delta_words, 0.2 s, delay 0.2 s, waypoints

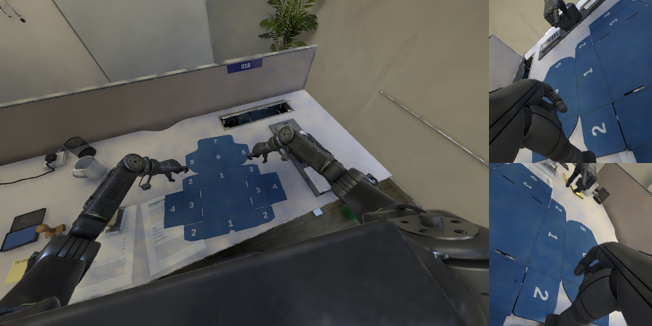R 62 641 439, -10 99 0, -99 -10 8, 33, tips 14 7 105, 13 70 93, 5 37 63, -8 34 56, -18 33 50. L -290 642 355, 9 99 5, -85 10 -52, 33, tips 14 -8 105, 13 -70 93, 5 -36 63, -8 -33 56, -18 -33 50. Base. Camera 1458, 0 83 55, 100 0 0

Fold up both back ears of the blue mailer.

R left 2 down 23 near 1 tipaway 0 close 2t498502486i500498498m500500500r500500500l500500501 L right 2 down 23 tipnear 1 ccw 1 close 2t499499486i500503498m500500500r500500500l501500500 B500500500
